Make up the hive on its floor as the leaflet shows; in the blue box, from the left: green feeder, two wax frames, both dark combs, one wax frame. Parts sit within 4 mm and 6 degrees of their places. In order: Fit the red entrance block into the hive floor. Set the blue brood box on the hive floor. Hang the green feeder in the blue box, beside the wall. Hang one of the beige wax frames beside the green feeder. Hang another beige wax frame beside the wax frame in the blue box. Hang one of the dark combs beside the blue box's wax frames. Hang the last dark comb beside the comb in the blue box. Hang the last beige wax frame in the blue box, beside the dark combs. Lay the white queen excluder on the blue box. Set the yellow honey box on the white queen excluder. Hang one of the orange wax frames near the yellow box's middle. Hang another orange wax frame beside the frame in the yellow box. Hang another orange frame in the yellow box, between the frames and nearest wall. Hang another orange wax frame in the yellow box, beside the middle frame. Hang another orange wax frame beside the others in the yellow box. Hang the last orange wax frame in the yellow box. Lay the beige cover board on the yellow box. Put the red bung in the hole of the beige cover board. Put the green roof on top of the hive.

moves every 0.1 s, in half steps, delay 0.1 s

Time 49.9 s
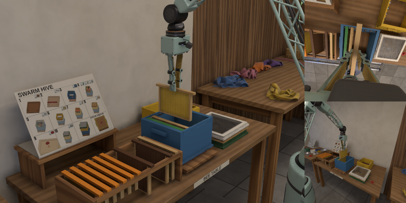C519 R525619660500600500567500574019e600471594

R498564499
R500584500
R500600500
R500604500
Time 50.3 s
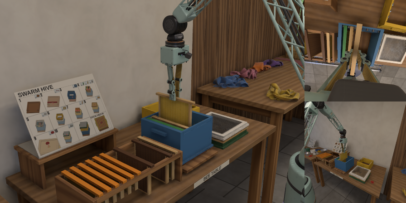C519 R525633660501600500567500574019e595475598

R500596500
R500584500
R501566498
R501550498
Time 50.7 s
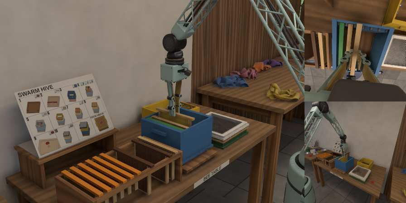C519 R525652660501600500567500574019e586482605

R503536499
R500526500
hold
R500504500
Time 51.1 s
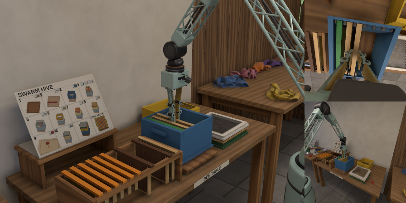C519 R525660660500600500567500574019e583486609

hold
hold
R500500500500500500510
R500500500500500500506
hold
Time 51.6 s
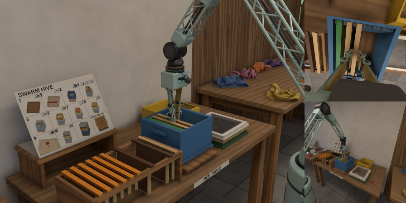C519 R525660660500600500567500574019e582486609

hold
hold
hold
R498498499
R498484499
